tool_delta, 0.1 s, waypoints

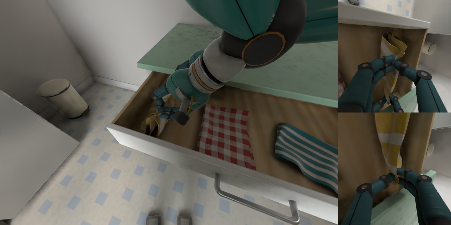R 39 260 338, -55 79 27, -76 -61 23, 0, tips 0 -8 143, 12 8 145, -12 9 146. L -16 242 201, -49 84 23, -80 -53 27, 0, tips 0 5 142, 12 -8 145, -12 -7 145. Base. Head 0 52. Camera 1037, 0 78 62, 100 0 0

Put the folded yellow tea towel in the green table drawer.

R499488494502502502501t500515492i500488495m500485493 L499489497501500500500t500485492i500512494m500513494 B500500500 E496498
